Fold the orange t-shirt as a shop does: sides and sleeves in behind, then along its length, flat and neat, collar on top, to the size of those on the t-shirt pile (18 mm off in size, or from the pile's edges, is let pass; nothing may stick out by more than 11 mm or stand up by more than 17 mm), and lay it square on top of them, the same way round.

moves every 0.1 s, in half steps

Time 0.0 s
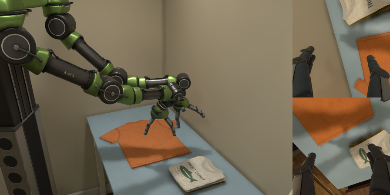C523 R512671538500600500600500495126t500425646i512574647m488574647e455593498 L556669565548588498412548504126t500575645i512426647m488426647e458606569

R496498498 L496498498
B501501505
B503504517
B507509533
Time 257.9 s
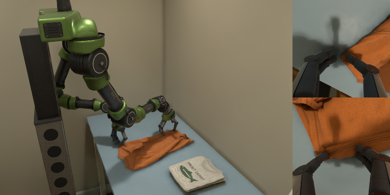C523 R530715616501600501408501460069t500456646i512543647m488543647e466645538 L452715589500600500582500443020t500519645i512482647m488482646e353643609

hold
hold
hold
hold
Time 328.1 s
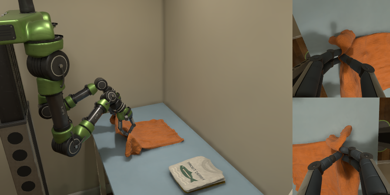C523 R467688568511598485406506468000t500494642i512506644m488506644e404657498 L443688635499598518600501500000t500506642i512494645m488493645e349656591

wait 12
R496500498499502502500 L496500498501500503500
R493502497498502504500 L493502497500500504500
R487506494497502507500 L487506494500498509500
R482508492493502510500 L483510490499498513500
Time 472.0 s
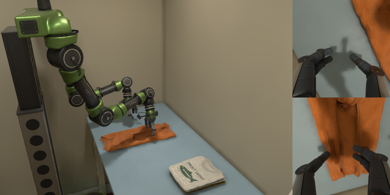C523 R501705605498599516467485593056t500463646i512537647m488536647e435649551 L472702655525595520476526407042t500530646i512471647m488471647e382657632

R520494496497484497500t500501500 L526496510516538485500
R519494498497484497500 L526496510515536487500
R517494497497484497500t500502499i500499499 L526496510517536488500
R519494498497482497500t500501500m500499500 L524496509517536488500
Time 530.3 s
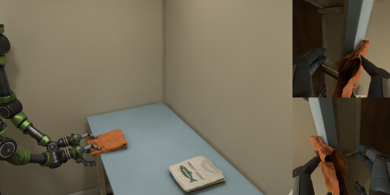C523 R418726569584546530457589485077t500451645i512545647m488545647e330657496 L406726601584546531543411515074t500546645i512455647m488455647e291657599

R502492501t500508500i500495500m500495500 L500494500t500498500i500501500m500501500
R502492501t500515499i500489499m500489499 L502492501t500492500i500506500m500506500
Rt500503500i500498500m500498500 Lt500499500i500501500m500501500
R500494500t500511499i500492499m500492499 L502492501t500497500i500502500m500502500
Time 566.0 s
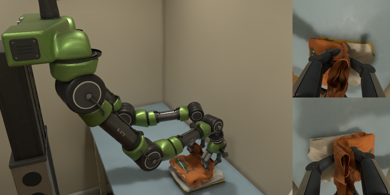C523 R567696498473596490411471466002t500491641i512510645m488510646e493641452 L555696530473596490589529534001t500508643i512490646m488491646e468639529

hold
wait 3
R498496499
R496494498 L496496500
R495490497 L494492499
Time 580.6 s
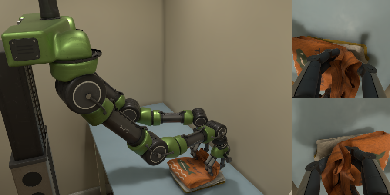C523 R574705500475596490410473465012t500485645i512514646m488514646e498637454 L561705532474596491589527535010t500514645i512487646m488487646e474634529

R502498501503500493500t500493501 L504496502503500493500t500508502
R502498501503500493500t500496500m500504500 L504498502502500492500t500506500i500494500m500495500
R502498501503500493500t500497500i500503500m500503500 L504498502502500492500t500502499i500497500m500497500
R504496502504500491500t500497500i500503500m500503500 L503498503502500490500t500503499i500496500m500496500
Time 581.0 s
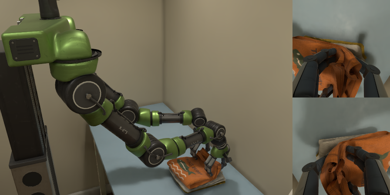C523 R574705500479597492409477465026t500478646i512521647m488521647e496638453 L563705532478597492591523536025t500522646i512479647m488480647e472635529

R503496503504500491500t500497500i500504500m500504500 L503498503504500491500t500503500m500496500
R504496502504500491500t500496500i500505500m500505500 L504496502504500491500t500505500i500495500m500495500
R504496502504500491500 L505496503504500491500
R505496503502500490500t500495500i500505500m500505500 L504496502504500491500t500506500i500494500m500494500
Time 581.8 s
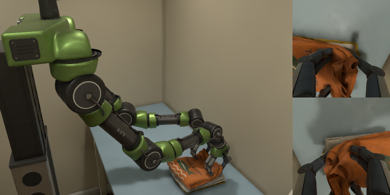C523 R577704501489599496407489464045t500468646i512531647m488531647e493641452 L565704534489599496592512536045t500532646i512469647m488469647e468638528

R505494503504500491500t500497500i500503500m500503500 L505494504504500491500t500503500i500497500m500497500
R505494503504500491500t500494500i500506500m500506500 L505494504504500491500t500506500i500494500m500494500
R505494503503500493500t500497500i500503500m500504500 L505494503503500493500t500503500i500496500m500496500
R505496503503500493500t500494500i500506500m500506500 L505494503502500492500t500506500i500494500m500494500
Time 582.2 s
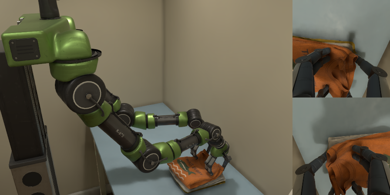C523 R578703502494600498407494464055t500463646i512536647m488536647e491642451 L566704534494600498593506537055t500537646i512464647m488464647e467640528

R505494503502500492500t500497500i500504500m500504500 L505494503503500493500t500503500i500496500m500496500
R504494502502500492500t500494500i500506500m500506500 L504496502504500491500t500506500i500494500m500494500
R504494502502500492500t500497500i500504500m500504500 L504494502504500491500t500504500i500496500m500496500
R504494502504500491500t500494500i500506500m500506500 L504494502503500493500t500506500i500495500m500494500
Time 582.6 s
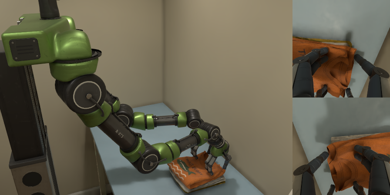C523 R580703502499600499407499464066t500458646i512541647m488541647e490643450 L568703535499600500593501537066t500542646i512459647m488459647e465641528

R505494503503500493500i500504500m500504500 L504494502503500493500m500496500
R504494502503500493500t500496500i500504500m500504500 L504496502503500495500t500504500i500496500m500496500
L502496501
R500498500 L502496501499500497500
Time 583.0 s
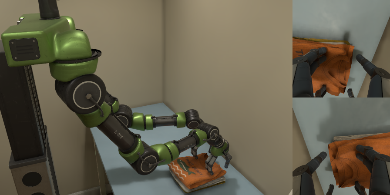C523 R581702503503600501407503464075t500454646i512545647m488545647e489644450 L569703535502600501593498537075t500547646i512455647m488455647e464641528

hold
hold
R498498499
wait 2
R498496499 L496496498
R498492499t500499500i500501500m500501500 L496492498t500501500i500499500m500499500
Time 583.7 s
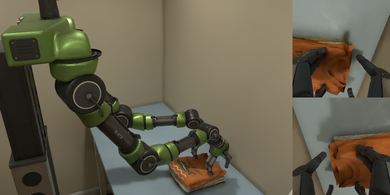C523 R581702503503600501407503464075t500453646i512546647m488546647e489644450 L569702535503600501593497537076t500547646i512454647m488454647e464641528

R496486498 L496488500501500498500
R495482497t500498500i500502500m500502500 L494482499t500502500i500498500m500498500
R492478494 L492478498t500501500
R490474493t500498500i500502500m500502500 L488474497502502501500t500502500i500498500m500498500
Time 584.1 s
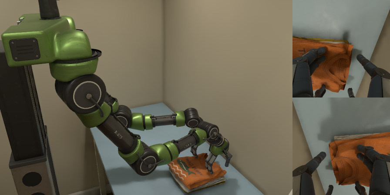C523 R581699502503600501407503464078t500452646i512547647m488547647e489644449 L568700535503600501593496537079t500548646i512453647m488453647e463642528

R488472492i500502500 L486472498
R488472492t500497500i500503500m500503500 L484472497t500503500i500497500m500497500
R486472491 L482474496t500502500m500498500
R484476488t500496500i500503500m500504500 L482474496t500503500i500496500m500496500
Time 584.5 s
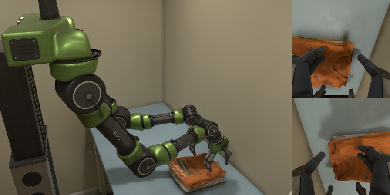C523 R579695501503600501407504464083t500449646i512549647m488549647e487645448 L566695535503600502593497536083t500551646i512451647m488451647e461643528

R482476487 L478476494
R478478485t500496500i500504500m500504500 L476478495t500504500i500496500m500496500
R475478486 L472478494
R472480485t500495500i500505500m500505500 L470478493t500505500i500496500m500496500
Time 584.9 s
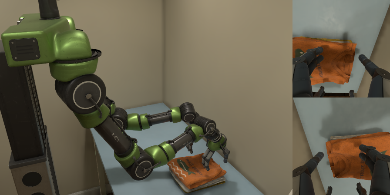C523 R576691499503600501407504464090t500446646i512553647m488553647e484647446 L563692534503600502593496536090t500554646i512447647m488447647e458645527

R470480484i500504500 L467480491i500496500m500496500
R469480481t500495500i500505500m500505500 L465480490t500505500i500495500m500495500
R465482480i500505500m500504500 L460482490t500504500i500495500m500495500
R464484479t500495500i500505500m500505500 L459484490t500505500i500495500m500495500
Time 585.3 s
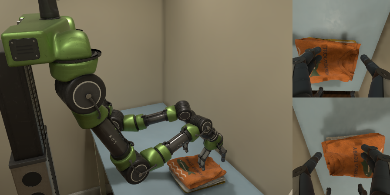C523 R571688496503600501407504464101t500440646i512558647m488558647e480649444 L557689533503600502593496536100t500559646i512442647m488442647e453648527

R465486480i500504500 L460486490t500504500m500496500
R469488481t500496500i500503500m500503500 L467488491t500504500i500497500m500497500
R475492486m500502499 L474490495
R483494490 L482494496
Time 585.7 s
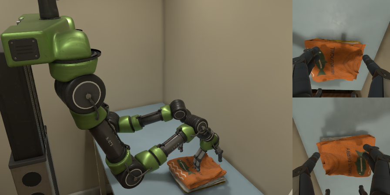C523 R565686493503600501407504464109t500436646i512562647m488562647e476651441 L551687531503600502593496536109t500564646i512438647m488438647e448650527

hold
L495498497
hold
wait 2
R497502501t500499499i500502499m500501500 L498502499t500501500i500498500m500498500
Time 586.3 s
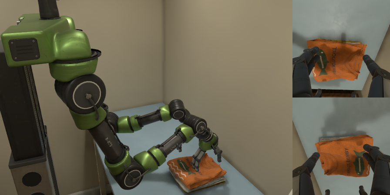C523 R564686492503600501407503464110t500435646i512562647m488563646e475652441 L550686531503600502593497536110t500565646i512437647m488438647e447650527

R497506501t500498499i500503499m500502500 L496506498t500502500i500497500m500497500
R495512502499500502500 L497512497499500502500
R492518503500500504500t500497500i500503500m500503500 L495518496497502503500t500502500i500497500m500497500
R491524505499500506500t500498500 L494524493496502505500
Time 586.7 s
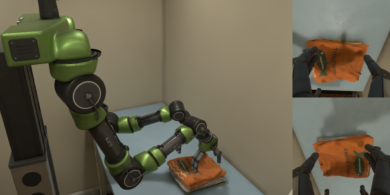C523 R564689493502600501407502464116t500433645i512566646m488566646e475652441 L550689530502600501594498535116t500567646i512434647m488434647e447650527

R491528505499500506500t500498500i500503500m500503500 L493528492497502505500t500502500m500498500
R491530505497500505500 L493530490497502505500
R491530505497500505500 L495530491497502505500
R492530503497500505500 L496530494
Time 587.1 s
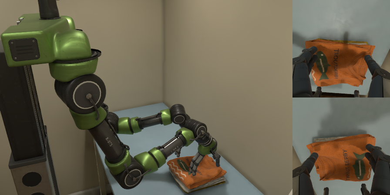C523 R562694494498600499407498464120t500431645i512568646m488568646e475652441 L549694529498600499594502534119t500569646i512433647m488432647e448650527

R495528502 L497528497498500504500
R496526500 L497526497
R496524500499500502500 L497524497499500502500
R496524498 L496522498499500502500
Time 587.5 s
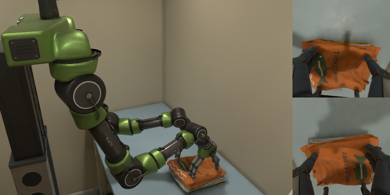C523 R562699494496600499407496464120t500431645i512568646m488568646e475651441 L549699528497600499594504534119t500569646i512433647m488432647e448650527

R498522499 L498522499
R498520499 L498520499
R498518499499500502500 L498518499
R498514499 L498514499
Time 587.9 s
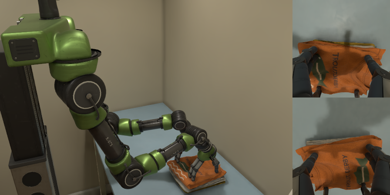C523 R562702494495600498407495464120t500431645i512568646m488568646e475651441 L549702528496600498594504534119t500569646i512433647m488432647e448650527

R498510499 L498510499500500500500
R497506501 L498508499
R497504501
hold
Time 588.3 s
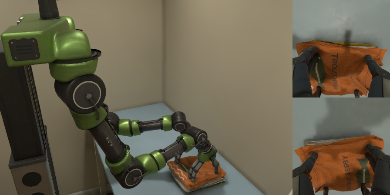C523 R562704494495600498407495464120t500431645i512568646m488568646e475651442 L549704528496600498594504534119t500569646i512433647m488432647e448650527

R498500499
hold
Rt500500501
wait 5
R500500500 L500500500
R502500501 L504500502
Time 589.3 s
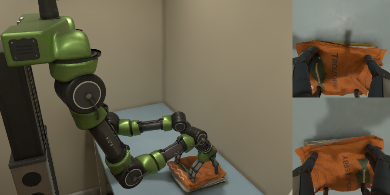C523 R562704494495600498407495464120t500431646i512568646m488568646e475651441 L549704528496600498594504534119t500569646i512433647m488432647e448650527

R505498503 L505498503
R505498503t500500499 L505498503
R505498503501502498500 L505498503
R505500503 L505498503
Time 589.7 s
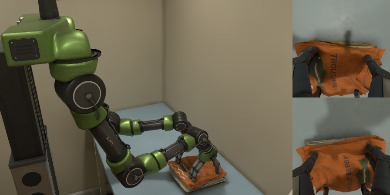C523 R563704494495600499407495464120t500431645i512568646m488568646e476651442 L550704529496600498594504534119t500569646i512433647m488432647e449650527

R505498503 L507498503
R507498503 L507498503
R507498503 L505500503
R505500503 L505500503
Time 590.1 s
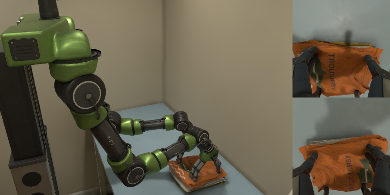C523 R565704495496600499407495465120t500431645i512568646m488568646e477650443 L551704529496600498594504534119t500569646i512433647m488432647e450649527

R506500501 L505500503
hold
R502498501 L502498501
hold
Rt500500501
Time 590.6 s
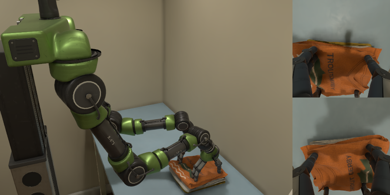C523 R565704495496600499407495465120t500431645i512568646m488568646e478650443 L552704530496600498594504534119t500569646i512433647m488432647e451649527

hold
hold
hold
Rt500500499
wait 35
R500500500
L499500502
R498502499
R498500499
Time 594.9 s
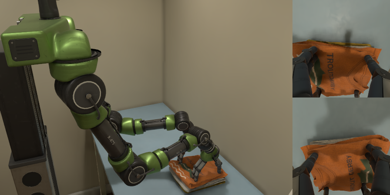C523 R565704495496600499407495465120t500431645i512568646m488568646e478650443 L552704530496600498594504534119t500569646i512433647m488432647e451649527

L498500499
R498500499
L498502499
Rt500499501
hold
R498500499
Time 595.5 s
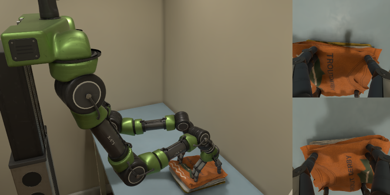C523 R565704495496600499407495465121t500431646i512568646m488568646e478650443 L552704530496600498594504534119t500569646i512433647m488432647e451649527

R500502500 L498500499
hold
R502500501 L500502500
R502498501 L502500501
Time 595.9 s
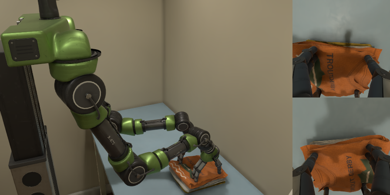C523 R566705495496600499407496465121t500431646i512568646m488568646e478650443 L553705530496600498594504534119t500569646i512433647m488432647e452649527

R504500502t500501499 L504500502
R504500502 L505500503
R505500503 L505502503
R504500502
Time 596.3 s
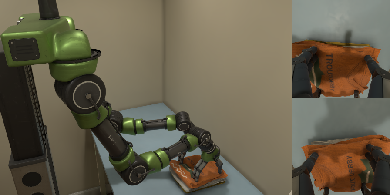C523 R567705496496600499407496465119t500432645i512568646m488568646e479650444 L554705530496600498594504534119t500569646i512433647m488432647e453648527

R504500502t500499500 L504502502
R504502502 L504500502t500501499i500500499
R504500502 L505500503
R505500503 L505500503
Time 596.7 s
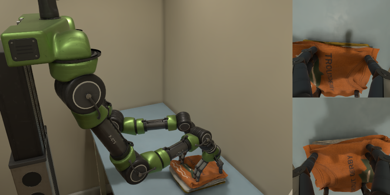C523 R568705496496600499407496465120t500431645i512568646m488568646e480649444 L555705531496600498594504534120t500569645i512433646m488432647e454648527

R504500502
R504502502 L504500502
R502502501 L502500501
R502500501 L502500501
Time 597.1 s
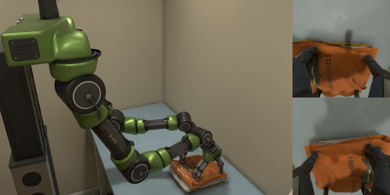C523 R568705496496600499407495465120t500431645i512568646m488568646e481649445 L555705531496600498594504534120t500569645i512432646m488432647e454647527

Lm500500499
Ri500499501 Lt500500501
Rm500499501
hold
Ri500499500 Lt500499500
Rm500499500 Lm500501501
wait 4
Rt500500501
hold
Lt500501500
hold
